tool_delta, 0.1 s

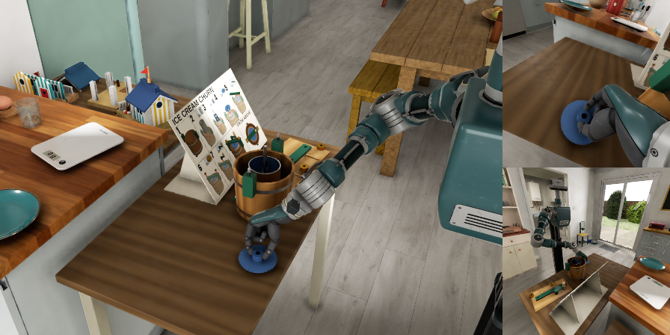R 32 862 882, -16 92 -35, -91 0 42, 10, tips 15 29 124, 15 66 125, 6 44 67, -10 40 60, -21 39 54. Base. Camera 890, 1 56 83, 100 -2 0

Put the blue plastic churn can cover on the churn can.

R501500495500500500490t502513496i502488496m500500497r500501498l500500499 B500500500
